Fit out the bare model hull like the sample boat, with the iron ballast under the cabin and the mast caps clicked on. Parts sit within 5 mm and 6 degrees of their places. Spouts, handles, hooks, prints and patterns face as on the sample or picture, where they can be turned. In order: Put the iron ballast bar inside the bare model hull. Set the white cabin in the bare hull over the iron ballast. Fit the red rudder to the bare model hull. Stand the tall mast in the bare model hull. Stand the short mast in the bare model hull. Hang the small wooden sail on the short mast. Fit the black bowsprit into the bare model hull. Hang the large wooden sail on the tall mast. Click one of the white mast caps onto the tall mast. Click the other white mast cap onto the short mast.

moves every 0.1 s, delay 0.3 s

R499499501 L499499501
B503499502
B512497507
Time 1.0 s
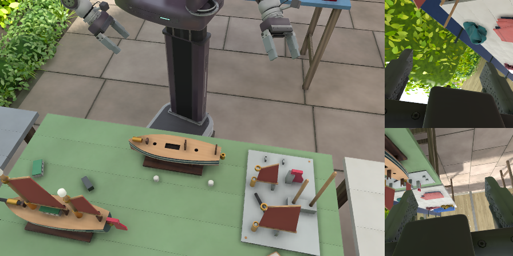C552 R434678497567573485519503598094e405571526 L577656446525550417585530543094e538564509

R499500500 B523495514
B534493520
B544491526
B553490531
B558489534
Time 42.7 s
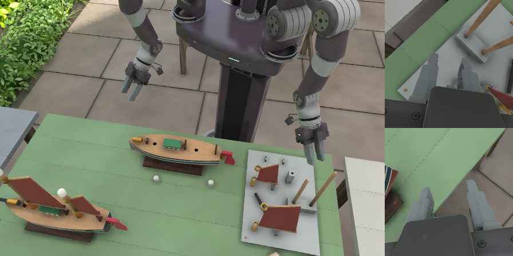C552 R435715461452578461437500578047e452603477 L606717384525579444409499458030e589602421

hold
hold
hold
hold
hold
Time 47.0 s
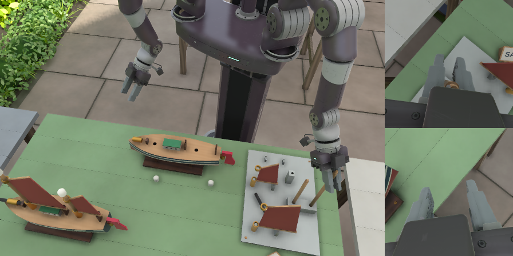C552 R435715461452579461437500578047e453603476 L607704353522577440406500467015e587595412

L457484491500512500500
L455488496500513500500
L454488500500513501500
L454488505500513501500
L453488508499513500500
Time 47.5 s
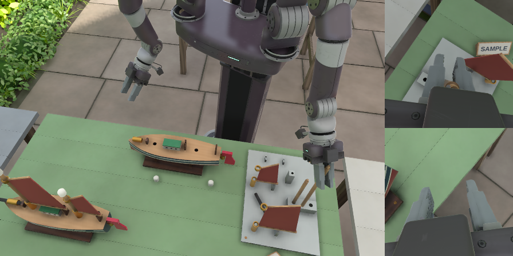C552 R435715461452579461437500578047e453603476 L592692349513577438402501481015e580585416

L454489511499513501500
L455489513500513501500
L455490515501513500500
L456491517500513501500
L457491519500513501500
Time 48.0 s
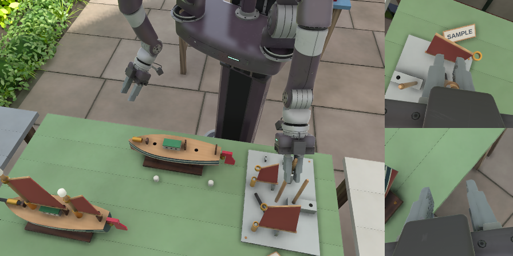C552 R435715461452579461437500578047e453603476 L568686351498577436400501504015e571580421

L457490521500513501500
L457491522500513501500
L458492523500513501500
L459492523500513500500
L459492524500513500500
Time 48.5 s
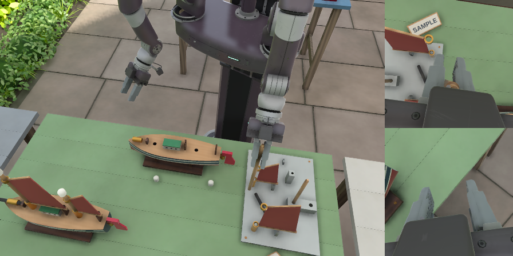C552 R435715461452579461437500578047e453603476 L544681360483577438404501527015e564576428

L460493525501513501500
L460494526501513501500
L460494526500513501500
L460495527500513501500
L460495528500513501500
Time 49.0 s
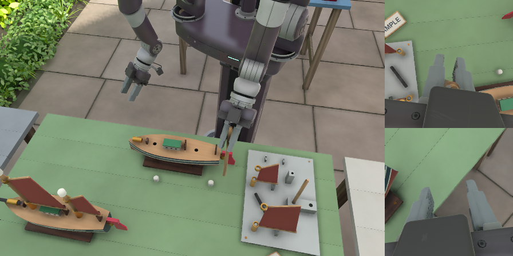C552 R435715461452579461437500578047e453603476 L522677373470577444412501548015e559572435

L460496528500513500500
L461497528501514500500
L461497528501514501500
L461499529500513501500
L460500528500513501500
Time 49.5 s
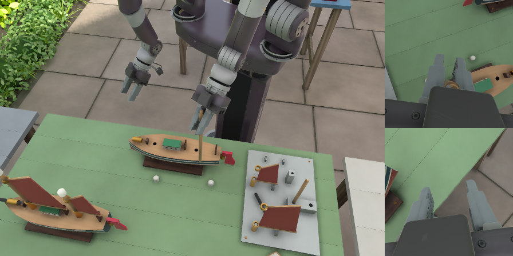C552 R435715461452579461437500578047e453603476 L501675387458577452426501567015e553571438

L461501527500513501500
L462504527501513500500
L463508525501512500500
L463513522500513501500
L464518520500513501500
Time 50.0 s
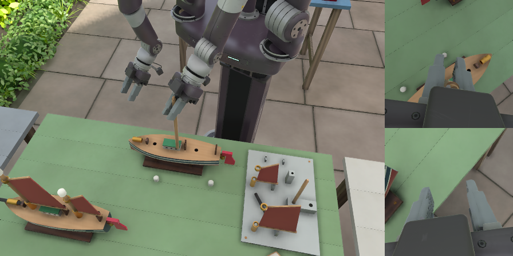C552 R435715461452579461437500578047e453603476 L480675401448577464444501583015e544573441

L472517516500511501500
L481513511500508501500
L491507506
hold
hold
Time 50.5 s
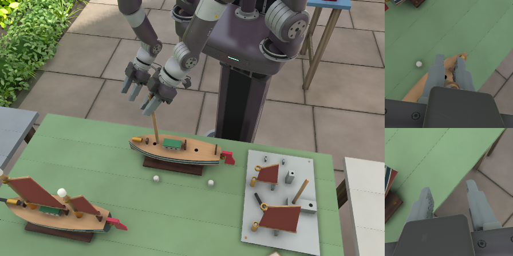C552 R435715461452579461437500578047e453603476 L461683412441577476463500593015e533582441

hold
L501499500
hold
hold
L502498500
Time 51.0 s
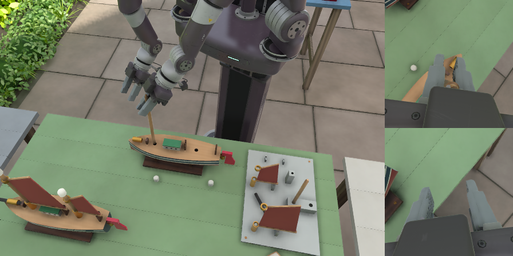C552 R435715461452579461437500578047e453603477 L458685413440577478466500594015e531584440

L502498500
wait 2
L501500500
L502502501
L502503501501500500500
L502504501
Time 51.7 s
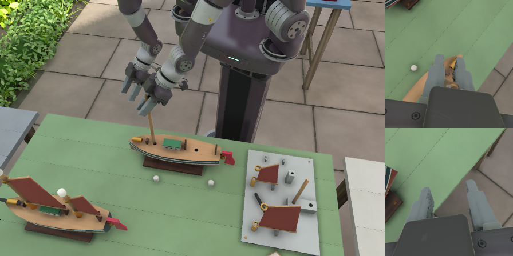C552 R435715461452579461437500578047e453603477 L458685413440577478466500594015e531584440

L502504500
L502505500
L501505501
L501506501
L502507500
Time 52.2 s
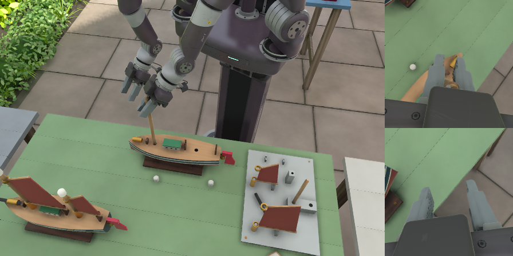C552 R435715461452579461437500578047e453603477 L459687413440577479466499594015e530585440

L502508500
L502508500
L502507501
L502507501
L501507501
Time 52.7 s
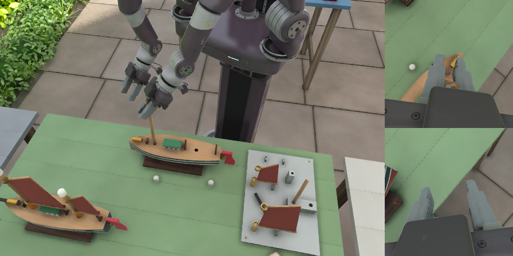C552 R435715461452579461437500578047e453603476 L459689413440577479466499594015e529587439

L501508500
L502508500
L502507501
L502507501
L502507501
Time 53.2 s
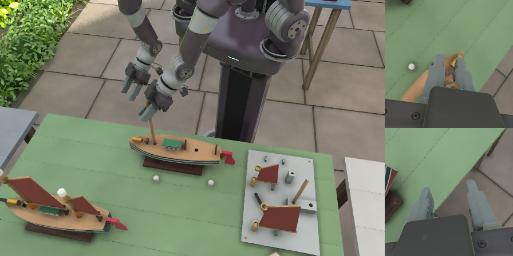C552 R435715461452579461437500578047e453603476 L458692413440577479466499594015e528589439

L502510501
hold
L502507500
hold
hold
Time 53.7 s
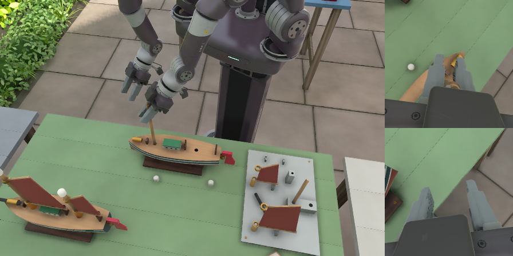C552 R435715462452578461437500578047e453603476 L458694413440577479466500594016e527591439

L501499500500500500500
hold
hold
hold
hold
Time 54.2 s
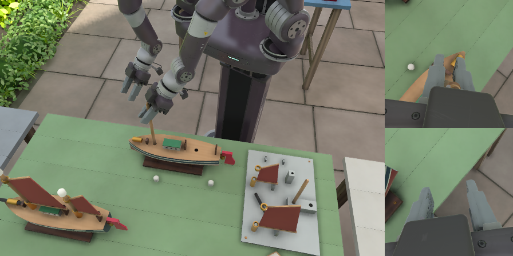C552 R435716461452579461437500578047e453603476 L458695413440577479466499594015e527591438

R499496503500501500500 L501499500500500501520
R497493504500502500500 L502499501500500500500
L507496503
L512491504
L517482505
L520475506500500500510
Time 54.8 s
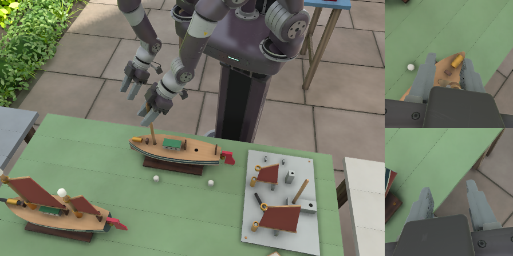C552 R434714462451579462439500579047e453601478 L458695413440577479466499594035e527591438

L524474505500498500500
L529477502500495499500
L537486494500491499500
L546494487500488499500
L551500484500486499500
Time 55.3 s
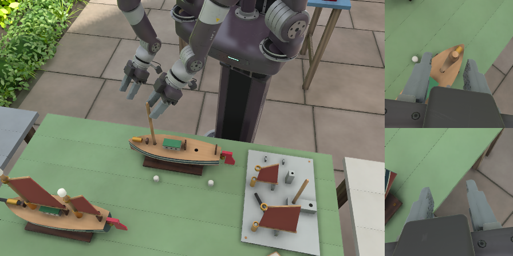C552 R434714462451579462439500579047e453601478 L467685416440577478465499594045e536581442

L553502482500485499500
L554504482500484499500
R501499501 L554504482500484499500
L554505481500484499500
L554506481500485499500
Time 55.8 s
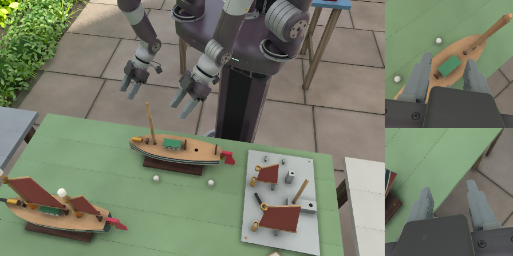C552 R434714462451579462439500579047e453601478 L491682409447578466446500584045e549574443

L553507480500485499500
L553507480500484499500
L553508480500484499500
L554509480500484499500
L553510481500484498500
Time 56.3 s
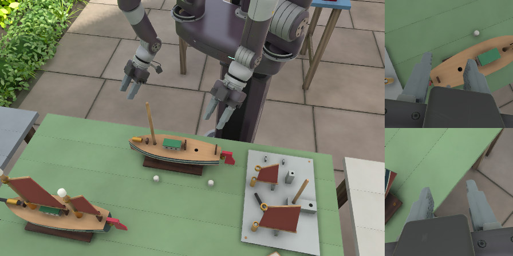C552 R434714462451579462439500579047e453601478 L520685399459579454425499566045e557572439

L553511480501484498500
L552512479501484499500
L552514479500484499500
L551515478500484499500
L550516478500484499500
